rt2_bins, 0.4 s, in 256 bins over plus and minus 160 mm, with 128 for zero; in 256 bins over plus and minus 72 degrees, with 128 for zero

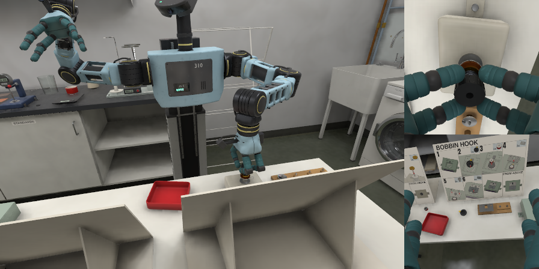R 316 -404 445, 86 1 -51, -7 -99 -14, 112, tips 19 -66 131, 19 66 131, -19 66 131, -19 -66 131. L 531 73 78, 0 0 -100, -100 -3 0, 11, tips 19 13 109, 19 -13 109, -19 -13 109, -19 13 109. Base. Camera 1021 -173 485, -87 20 -46, 25 97 -4

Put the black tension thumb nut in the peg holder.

0 128 128 128 128 128 128 0 128 128 128 128 128 128 128 128 128 128 128 128 127 128 129 128 128 85 255 128 121 128 128 134 128 128 134 128 128 121 128 128 128 128
